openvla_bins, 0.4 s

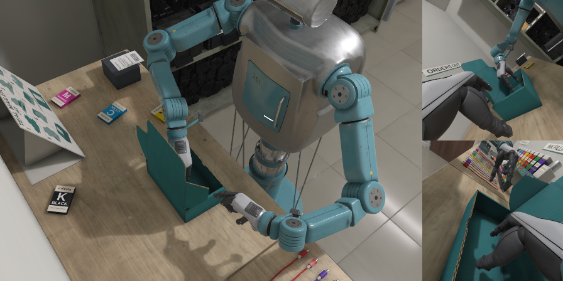R -88 106 1351, -5 63 77, 18 77 -61, 41, tips 15 7 126, 15 81 129, 6 45 63. L 50 197 1197, -50 24 83, 64 75 16, 61, tips 15 5 124, 15 -99 125, 6 -43 74. Base. Camera 1169, 5 -63 -77

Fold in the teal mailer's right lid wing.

127 104 109 125 128 125 161 127 117 126 128 139 126 128 127 138 130 109 139 112 140 105 166 128 128 128 128 128 128 128 128 128 128 128 128
